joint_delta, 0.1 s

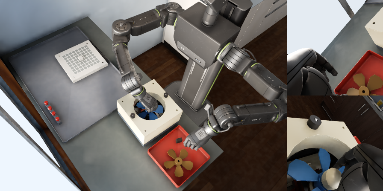R joints 92 17 -94 81 122 -64 -56, 482 59 120, 0 -2 -100, -38 93 -2, 26, tips 13 13 105, 13 66 106, 6 37 63, -8 34 55, -18 33 50. L joints 131 77 -122 113 88 -59 22, 503 329 206, 0 0 -100, -97 25 0, 24, tips 12 -14 104, 12 -65 105, 6 -37 62, -8 -34 55, -18 -33 50. Torso joints 624. Base. Camera 920 417 1138, -39 -36 -85, -73 68 5

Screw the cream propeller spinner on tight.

R490447510402558381304501t500500500m500500500r500500500l500500500 L498500502502498500502501t500500500i500499500m500500500r500500500l500500500 T501 B500500500
